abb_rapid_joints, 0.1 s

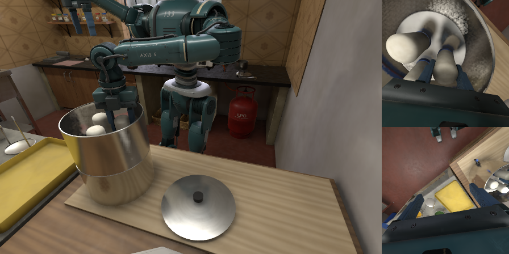R joints 125 30 -96 97 -58 98 -112, 405 -99 475, 0 0 -100, 0 100 0, 110. L joints 86 45 -91 92 87 -87 93, 501 230 233, 0 0 -100, -72 69 0, 47. Torso joints 498. Base. Camera 730 724 542, -62 -57 -53, -67 74 -2
T_ROB_R: MoveAbsJ [125.1,30.0,-95.8,97.5,-58.3,97.9,-111.8], vmax, fine, tool0;
T_ROB_R: g_MoveTo 110.0;
T_ROB_L: MoveAbsJ [86.4,45.3,-90.5,92.3,87.3,-86.9,93.0], vmax, fine, tool0;
T_ROB_L: g_MoveTo 47.0;
Set_torso [497.9];
Set_base [0.0,0.0,0.0];

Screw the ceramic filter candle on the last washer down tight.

T_ROB_R: MoveAbsJ [125.0,30.1,-95.8,97.7,-58.4,97.7,-111.7], vmax, fine, tool0;
T_ROB_L: MoveAbsJ [86.2,45.3,-90.6,92.2,87.2,-86.7,63.0], vmax, fine, tool0;
T_ROB_L: g_MoveTo 38.2;
Set_torso [499.4];
Set_base [-0.1,0.0,0.0];
